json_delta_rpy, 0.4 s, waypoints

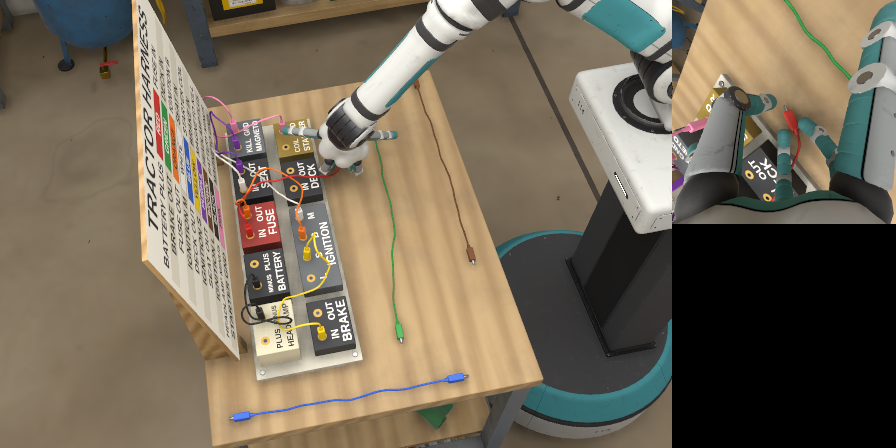R 609 -171 35, 3 -48 -88, 20 86 -46, 39, tips 0 -28 146, 111 -36 131, 16 22 147, -16 22 146, -113 -37 129. Base. Camera 732 747 1171, -6 -55 -84, -98 18 -5

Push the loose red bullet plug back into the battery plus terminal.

{"arm": {"position": {"x": 0.5, "y": -0.4, "z": -6.8}, "rotation": {"roll": 0.0, "pitch": -0.2, "yaw": -0.5}, "thumb": {"thumb_x": 0.0, "thumb_y": -0.1, "thumb_z": 0.0}, "index": {"index_x": 3.0, "index_y": -0.9, "index_z": -3.1}, "middle": {"middle_x": 0.1, "middle_y": -0.1, "middle_z": -0.2}, "ring": {"ring_x": -0.3, "ring_y": 0.2, "ring_z": 0.1}, "little": {"little_x": -0.2, "little_y": -0.2, "little_z": -0.4}}, "base": {"forward": 0.0, "left": -0.5, "turn_left": 0.0}}
